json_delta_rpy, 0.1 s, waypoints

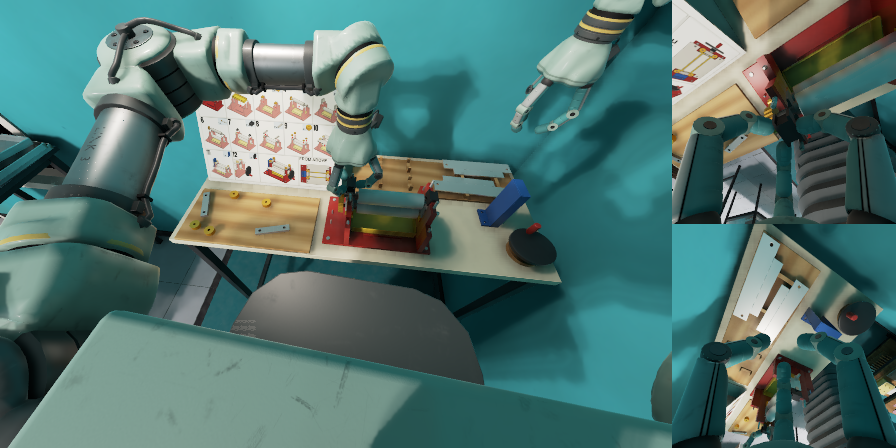R 623 -320 231, 0 0 -100, -100 -6 0, 36, tips 0 -26 147, 22 13 146, -23 13 147. L 454 48 141, 0 2 -100, 6 -100 -2, 26, tips 0 23 133, 17 -10 132, -17 -10 132. Base. Camera 97 12 511, 56 10 -83, 18 -98 0

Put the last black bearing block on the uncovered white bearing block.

{"right": {"position": {"x": 0.1, "y": -0.3, "z": -0.2}, "rotation": {"roll": -0.1, "pitch": 0.0, "yaw": 0.0}, "grip": 0.26, "thumb": {"thumb_x": 0.0, "thumb_y": -0.7, "thumb_z": 0.1}, "index": {"index_x": 0.3, "index_y": 0.1, "index_z": 0.1}, "middle": {"middle_x": -0.2, "middle_y": 0.0, "middle_z": 0.2}}, "left": {"position": {"x": -0.7, "y": 1.3, "z": -12.8}, "grip": 0.16, "thumb": {"thumb_x": 0.0, "thumb_y": -2.1, "thumb_z": -0.9}, "index": {"index_x": -0.2, "index_y": 0.7, "index_z": -1.0}, "middle": {"middle_x": 1.2, "middle_y": 2.4, "middle_z": -0.9}}, "base": {"forward": 0.0, "left": -0.1, "turn_left": 0.0}}
